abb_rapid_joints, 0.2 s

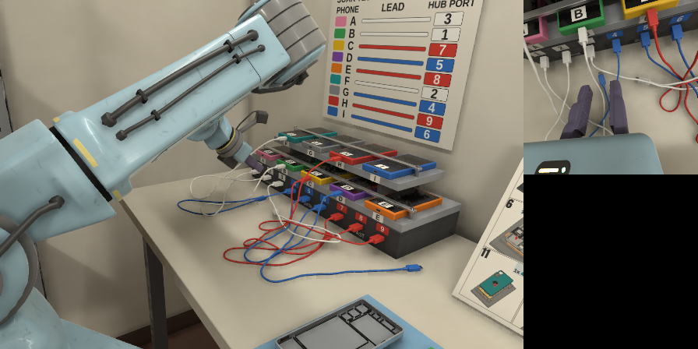R joints 31 63 62 103 88 -86 141, 689 -19 928, 61 -43 -67, -58 -82 0, 25. Torso joints 530. Base. Camera -95 -330 1213, 88 33 -34, 37 -93 3
MoveAbsJ [31.1,62.9,61.7,103.4,87.7,-86.0,141.5], vmax, fine, tool0;
g_MoveTo 24.9;
Set_torso [529.6];
Set_base [0.0,0.0,0.0];

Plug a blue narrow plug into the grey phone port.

MoveAbsJ [27.3,64.7,59.9,103.2,87.7,-88.1,145.7], vmax, fine, tool0;
Set_base [-0.1,0.0,0.0];
